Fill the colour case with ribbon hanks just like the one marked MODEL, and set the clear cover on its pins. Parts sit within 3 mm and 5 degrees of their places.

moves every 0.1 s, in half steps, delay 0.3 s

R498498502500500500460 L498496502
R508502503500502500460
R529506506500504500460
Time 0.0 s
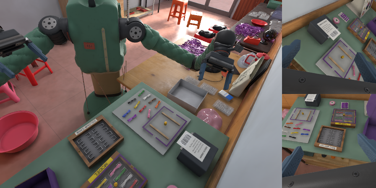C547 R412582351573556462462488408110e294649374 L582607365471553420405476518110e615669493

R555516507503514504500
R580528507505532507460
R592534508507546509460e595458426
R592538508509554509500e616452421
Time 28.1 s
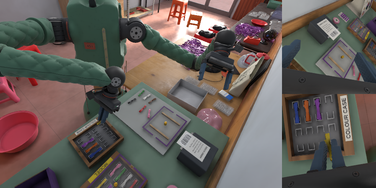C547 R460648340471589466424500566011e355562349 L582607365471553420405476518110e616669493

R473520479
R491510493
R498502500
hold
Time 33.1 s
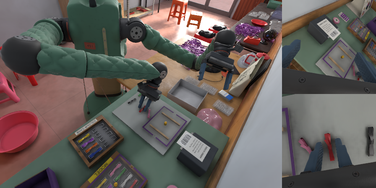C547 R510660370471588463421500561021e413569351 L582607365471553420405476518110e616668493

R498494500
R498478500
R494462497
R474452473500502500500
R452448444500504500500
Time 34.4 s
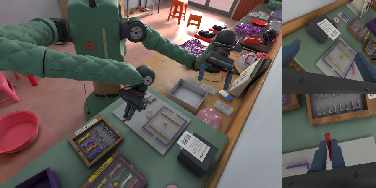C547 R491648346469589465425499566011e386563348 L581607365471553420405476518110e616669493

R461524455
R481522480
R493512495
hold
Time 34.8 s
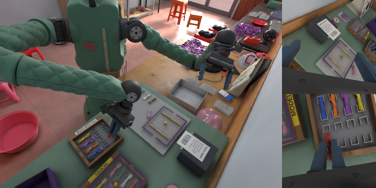C547 R475652326467588467429500570011e372566347 L582607365471553420405476518110e615669493

R498496502
hold
hold
R498502502
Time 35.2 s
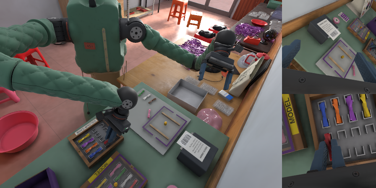C547 R473655324467588467429500570011e370568346 L582607365471553420405476518110e615669493

R498506502
R498508502
R498508502
R498508502
R498510502
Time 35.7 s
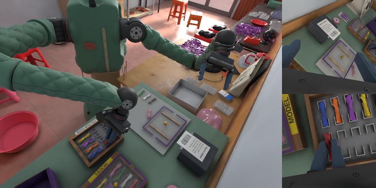C547 R473656324467588467429500570011e370568346 L582607365471553420405476518110e615669493

R498508500
hold
R498498502500500500510
R498498502500500500507
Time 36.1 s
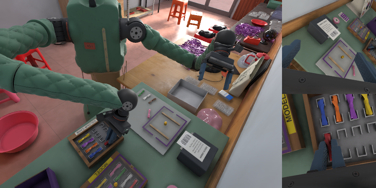C547 R473658324467588467429500570011e371569345 L582607365471553420405476518110e615669493

hold
hold
hold
hold
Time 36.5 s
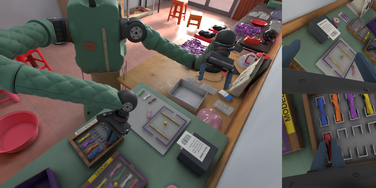C547 R473659324467588467429499570018e371570345 L582607365471553420405476518110e615669493

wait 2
R498476502
R503456510
R524448543500502498500
R545454577502502498508
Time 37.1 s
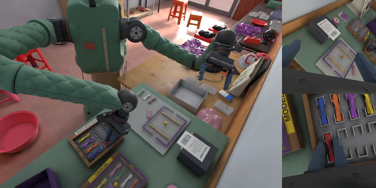C547 R473659324467588467429499570018e371570345 L582607365471553420405476518110e615669493

R558464597502502498500e566484507
R563478602503502495500e574488508
R563486606503502495500e577500505
R566490610503502495500e584506507
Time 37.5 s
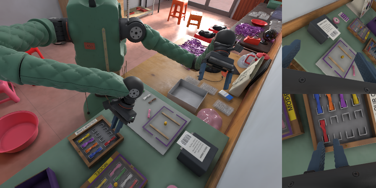C547 R480649335467589468430500571018e375565347 L582607365471553420405476518110e615669493

R563496608506502497500
R563500604506502497500
R563504604503502495500
R563508608503502495500
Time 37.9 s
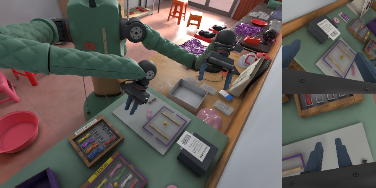C547 R495647358469590470431500572026e390562349 L582607365471553420405476518110e616669493

R558516599503502495500
R552522586503502495500
R532524556
R514522530
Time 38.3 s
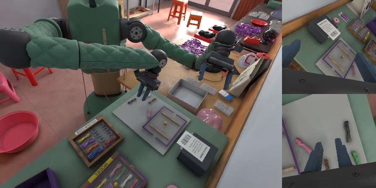C547 R509648381471592473432500573026e409564352 L582607365471553420405476518110e616669493

R504512512
hold
hold
R498512500500504500500
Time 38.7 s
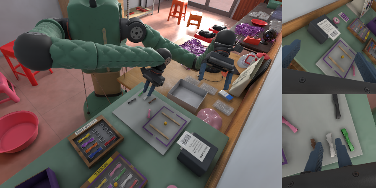C547 R516654392472593475432500574026e420567355 L582607365471553420405476518110e616668493

R496526499500506500500
R496526501
R498520502
R498510502
